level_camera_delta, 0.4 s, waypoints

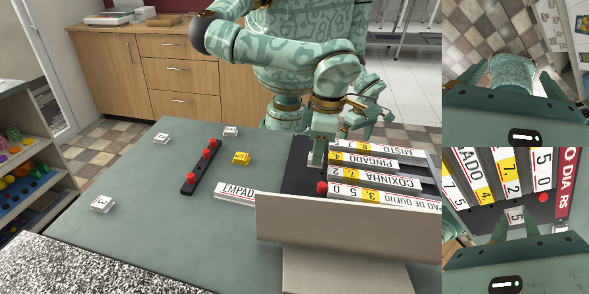R 201 387 491, 0 100 0, -32 0 -95, 33. L 454 579 801, 0 100 0, -91 0 -42, 110. Base. Camera 1312, -3 58 81, 100 6 0

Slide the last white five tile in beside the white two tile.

R508505494499500500468 L500500500 B500500500
